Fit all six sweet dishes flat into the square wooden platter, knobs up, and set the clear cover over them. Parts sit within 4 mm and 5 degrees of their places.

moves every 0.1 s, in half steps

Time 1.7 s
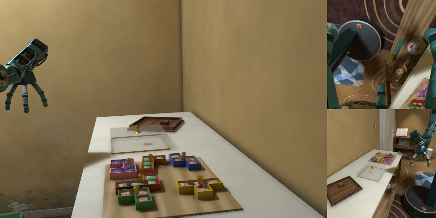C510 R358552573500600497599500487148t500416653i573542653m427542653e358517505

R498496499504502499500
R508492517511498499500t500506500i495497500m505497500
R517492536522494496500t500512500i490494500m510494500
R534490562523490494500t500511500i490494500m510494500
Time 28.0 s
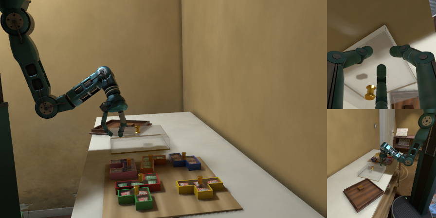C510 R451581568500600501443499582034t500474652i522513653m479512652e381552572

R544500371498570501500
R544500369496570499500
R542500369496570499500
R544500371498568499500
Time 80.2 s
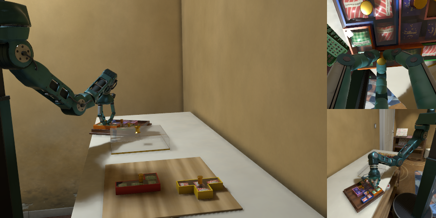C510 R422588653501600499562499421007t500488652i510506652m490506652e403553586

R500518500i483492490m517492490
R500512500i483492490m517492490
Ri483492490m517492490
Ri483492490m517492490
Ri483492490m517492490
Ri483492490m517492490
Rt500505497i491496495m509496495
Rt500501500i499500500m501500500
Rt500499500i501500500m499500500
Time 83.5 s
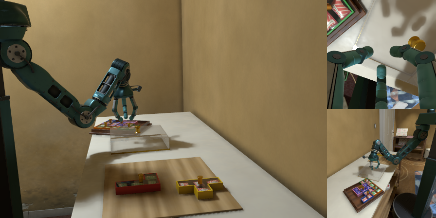C510 R456574609506600500513499401034t500475652i522513652m478513652e416561564

R578500398501532496500
R571500393501532496500
R565500390501532496500
R560500388501532496500
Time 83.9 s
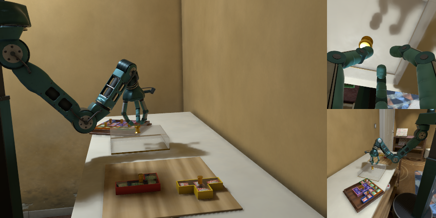C510 R471574587508600500490501401034t500475652i522513652m478513652e421563552

R554500385501530496500
R547500380503532497500
R542498379503532497500
R538500378504532495500
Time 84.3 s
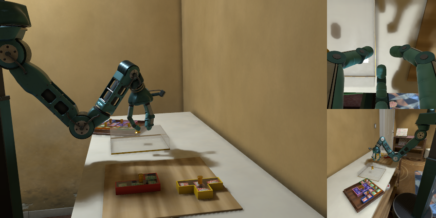C510 R480574562511599500467504406034t500475652i522513652m478513652e424565539

R540500378502534494500
R543500379503536497500
R549500383503534497500
R554500385503534497500
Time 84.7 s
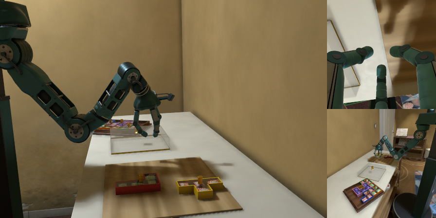C510 R489574537513599500445507417034t500475652i522513652m478513652e425565526

R558500386504534495500
R560498388504536495500
R562498389506534495500
R563498389506534495500
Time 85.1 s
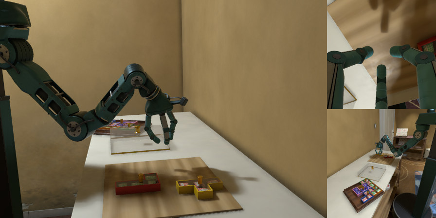C510 R502574513516599501426512433034t500475652i522513652m478513652e429560515

R565500390504534495500
R565500390504534495500
R565500390506534495500
R563504391506534495500
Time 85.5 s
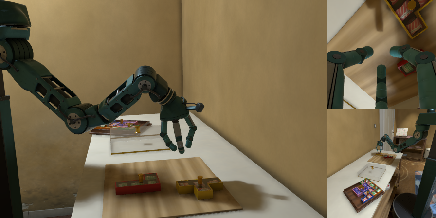C510 R515574489518598500413516454034t500475652i522513652m478513652e434552504

R561510399506530495500
R552520413504526495500
R541528431502522494500
R526532453501516496500
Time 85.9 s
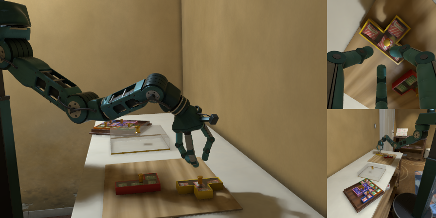C510 R524579472520598500406519471034t500475652i522513652m478513652e438541496

R516532473
R509524490499504498500
hold
R501504502
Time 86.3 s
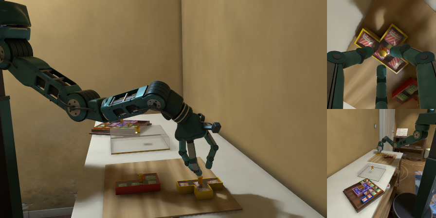C510 R525583470521598499406520474034t500475652i522513652m478513652e438539494

hold
hold
hold
R500512500502500501500t500502500i498499500m502499500
R498524501t500504500i496498500m504498500
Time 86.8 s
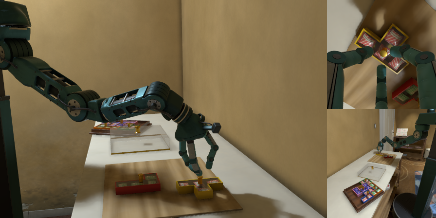C510 R526584470521598500406520474033t500475652i522512652m478512652e438539495

R498532499
R498532499t500504500i496498500m504498500
R500524500t500504500i496498500m504498500
R500516500t500504500i496498500m504498500
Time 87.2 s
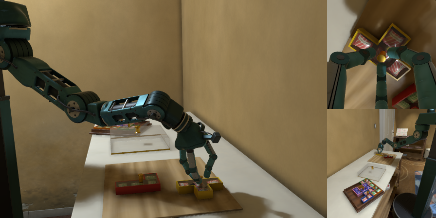C510 R525590470521598500406520474023t500481652i517510652m483510652e438540495

Rt500504500i496498500m504498500
R500502500t500504500i496498500m504498500
Rt500504500i496498500m504498500
Rt500504500i496498500m504498500
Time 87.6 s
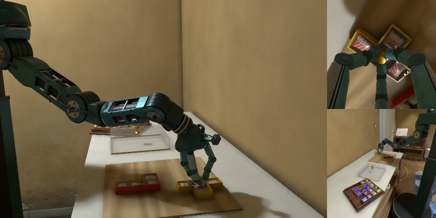C510 R525591470521598500406520474013t500485652i513507653m487507652e438540495

Rt500504500i495497500m504497500
Rt500502499i496497498m504498498
Rt500507496i490494493m510494493
Rt500512493i484491489m516491489
hold
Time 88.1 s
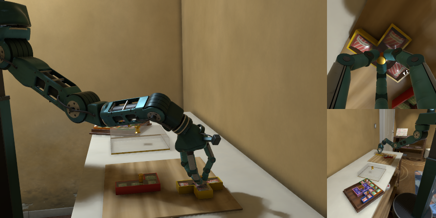C510 R525591470521598500406520474008t500488652i511506652m489506652e438541495

hold
R500480500
R500458500500498500500
R500430500498492499500
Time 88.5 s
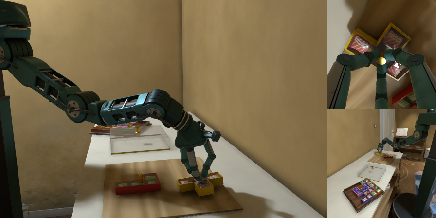C510 R525587470521598500406520473008t500488651i511506652m489506652e438540495

R498410501496484499500
R495398503490464499500
R490404505484444499500
R490424505480432498500
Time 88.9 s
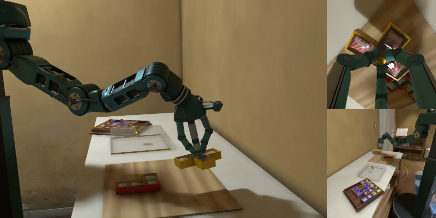C510 R524567471522598498415518450008t500488651i511506652m489506652e441533492

R490448505478430498500
R493468504474430495500
R494480505473432492500
R496490505470434489500
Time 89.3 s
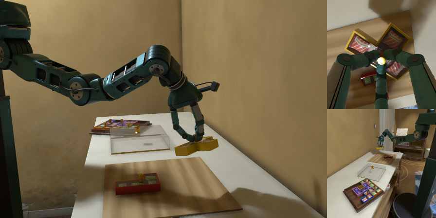C510 R523559471528596492451507413008t500488651i511506652m489506652e443526490

R500496506468436487500
R503500503465438486500
R506500502462438487500
R510500501460440486500
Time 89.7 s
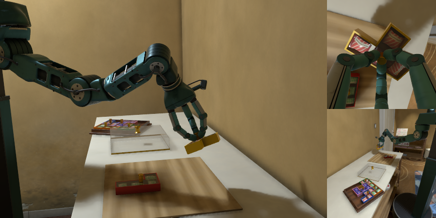C510 R524559472542589484494486401008t500488651i511506652m489506652e443527492

R515500500458442488500
R519500499455444491500
R523500498452444492500
R524500497451446496500
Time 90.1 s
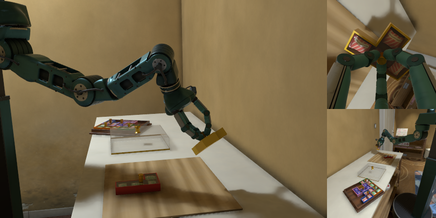C510 R528559471557579478530455416008t500489651i511506652m489506652e444528495

R521500498450446500500
R519498499449446504500
R514500502450448508500
R509500505449448512500
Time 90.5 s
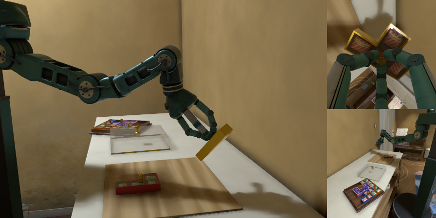C510 R532559471564572474558432454008t500489651i511506652m489506651e447526500

R504500507449448517500
R498500508450448521500
R493498508453450524500t500509495i484491490m515493491
R489498509456450529500
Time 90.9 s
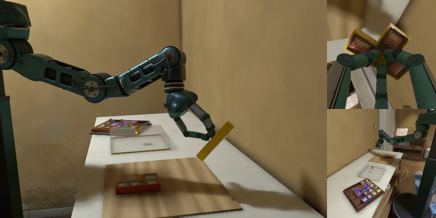C510 R532559472564572473576435504008t500489651i511506652m489506652e449527506

R485498510458450531500
R480498513461448534500
R475500514464448537500i484492490m515493491
R468498516467446540500i484492490m515493491
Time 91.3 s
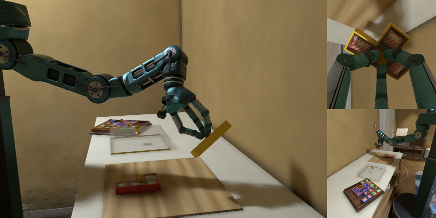C510 R528559475555580474579462549008t500489651i511506652m489506651e450528511

R463500518473446542500i484492490m515493491
R459500519477446543500i484492490m515493491
R457500519481446544500i484492490m515493491
R457500519485444546500i484492490m515493491
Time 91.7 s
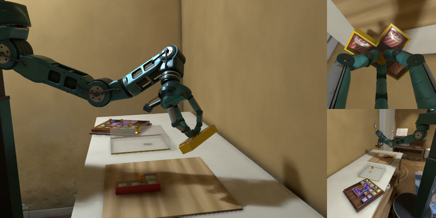C510 R519559479537590479559494580008t500488651i511506652m489506652e449532515

R460500515489444547500i484492490m515493491
R467500513494446548500i484492490m515493491
R471502512497450547500i484492490m515493491
R476500510499456539500i484492490m515493491
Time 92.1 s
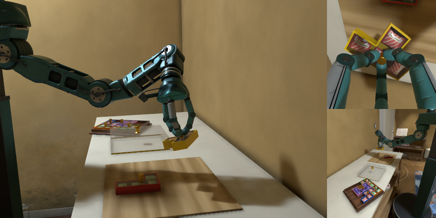C510 R511559482512598484523513597008t500488651i511506652m489506652e449532517

R481498507501462532500i484492490m515493491
R486502504502470523500i484492490m515493491
R489508503502478515500i484492490m515493491
R493508502502488509500i484492490m515493491
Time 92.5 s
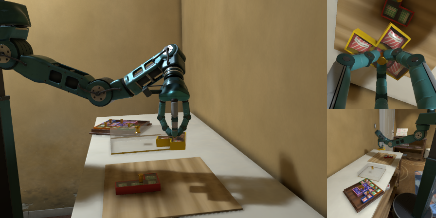C510 R508560483498599486498514599008t500488651i511506652m489506652e449532517

R498502501501496502500i484492490m515493491
Ri484492490m515493491
Ri484492490m515493491
Ri484492490m516493491 B500500501
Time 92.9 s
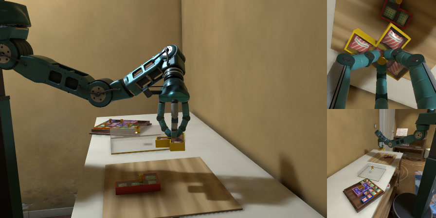C510 R507560484497599487496513599008t500488651i511506652m489506652e449532517

Ri484492490m516493491 B500500508
Ri483492490m516493491 B500500522
Ri483492490m516493491 B500500539
R501500504i483492490m516493491 B500500554
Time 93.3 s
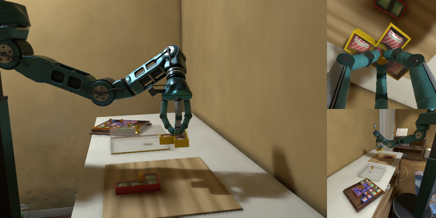C510 R511560495498599487488513598007t500488651i511506652m489506652e450532523

Rt500509496i483492490m516493491 B500500564
Ri483492490m516493491 B500500571
Ri483492490m516494491 B500500573
R499498502500498500500i483492490m516494491 B499499571
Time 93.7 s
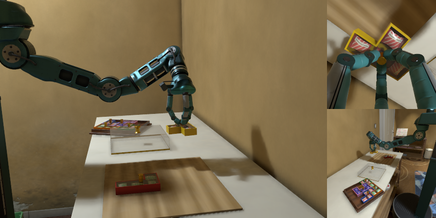C510 R516560529501599486468513594008t500488651i511506652m489506652e450532543

R498498499i483492490m516494491 B499499568
Ri483492490m516494491 B500499561
Ri483492490m516494491 B500499549
Ri483492490m516494491 B501499535
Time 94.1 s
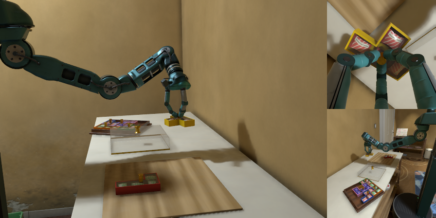C510 R514560556503599487453513587008t500488651i511506652m489506652e447533560

R501500496i483492490m516494491 B501499518
Ri483492490m516494491 B499499510
R500498494500502500500i483492490m516494491 B494499517
Ri483492490m516494491 B487499532
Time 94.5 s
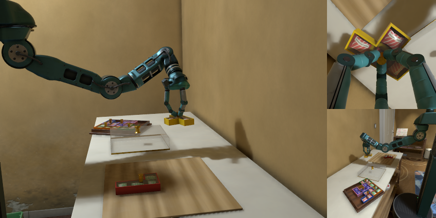C510 R513561563503599487449513585008t500488651i511506652m489506652e445533564

R488494499501500498500i483492490m516494491 B481498545
R479494502i483492490m516494491 B476498555
Ri483492490m516494491 B472498561
Ri483492490m516494491 B469498565
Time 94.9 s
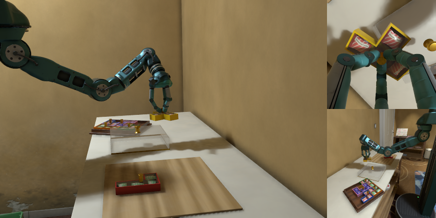C510 R494561590506599487435513575008t500488651i511506652m489506652e428536576

R490492493i483492490m516494491 B468498569
Ri483492490m516494491 B469498570
R499502496i483492490m516494491 B471498567
Ri483492490m516494491 B475498559
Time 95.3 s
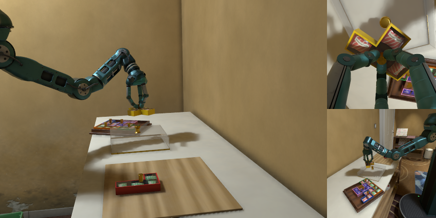C510 R467560613508599489421513560008t500488651i511506652m489506652e405536587

R496498491i483492490m516494491 B480499548
Ri483492490m516494491 B485499534
R500500492i483493490m516494491 B491500521
Ri483493490m516494491 B500500511
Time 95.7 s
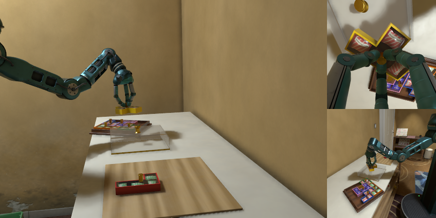C510 R454560621510599490416514553008t500488651i511506652m489506652e392536591

R505502491i483493490m516494491 B511500517
R506504493i483493490m516494491 B523500534
R506506500t500509495i483493490m516494491 B534502554
Ri483493490m516494491 B542503569
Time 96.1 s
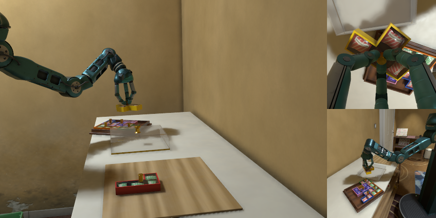C510 R452560639510599491412513545008t500488651i511506652m489506652e395536600

R502504501i483493490m516494491 B548504574
R499500498i483493489m516494491 B550504574
Ri483493489m516494491 B548504571
Ri483493490m516494492 B543503563
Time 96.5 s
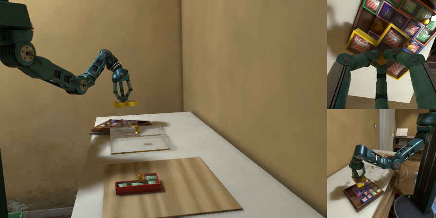C510 R442561676511599493404513526007t500489651i511506651m489506652e391536627

Ri483493490m516494491 B534503550
R501498502i483493490m516494491 B523502534
Ri483493490m516494491 B511501515
R518510503i483493490m516494491
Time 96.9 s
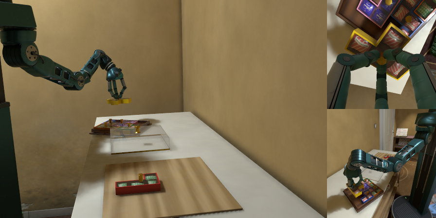C510 R434561692512599493402513517008t500489651i511506651m489506652e388533641

Ri483493490m516494491
Ri483493490m516495491
Ri483493490m516495491
Ri483493490m516495491
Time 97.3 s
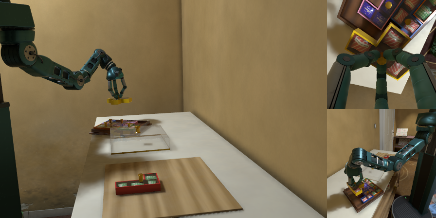C510 R434560690513599494403513518007t500489651i511506651m489506652e389533641

Ri483493490m516495491
Ri483493490m516495491
Ri483493490m516495491
Ri483493490m516495491
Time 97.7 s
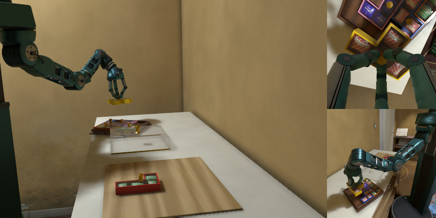C510 R435560690512599494403513518007t500489651i511506651m489506652e389533641

Ri483493490m516495491
R502510501i483493490m516495491
R504524499500502500500i483493490m516495491
R503542497i483493490m516495491
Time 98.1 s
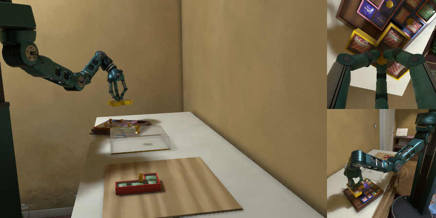C510 R435563690512599494403513519007t500489651i511506651m489506652e389534641

R501560496i483493490m516495491
R501570498i483493490m517495491
R500564500i483493490m517495491
R500550500i483493490m517495491
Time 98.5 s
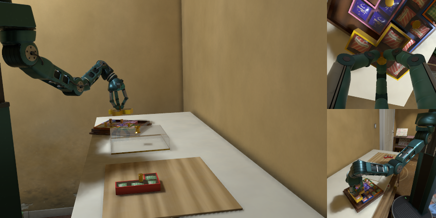C510 R435577690512599494403513519007t500488651i511506651m489506652e388539638

R500534500i483493490m517495491
R500520500i483493490m517495491
Ri483493490m517495491
Ri483493490m517495491
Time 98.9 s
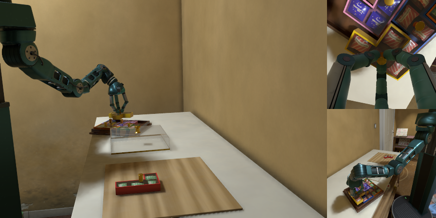C510 R435580690512599494403513519007t500488651i511506651m489506652e387541637

R500500500i483493490m517495491
Ri483493490m517495491
R500502500499500502500i483493490m517495491
R501508498500502506500i483493490m517495491
R501512498500502506500i483493490m517495491
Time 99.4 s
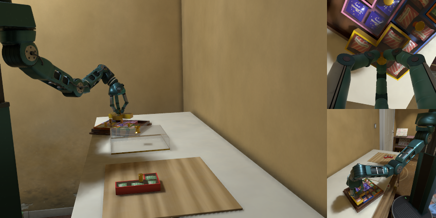C510 R435582690510599494403511520007t500488651i511506651m489506652e388541637

R501512498i483493490m517495491
R500508500i483493490m517495491
Rt500508496i483493490m517495491
R500502500i483493490m517495491
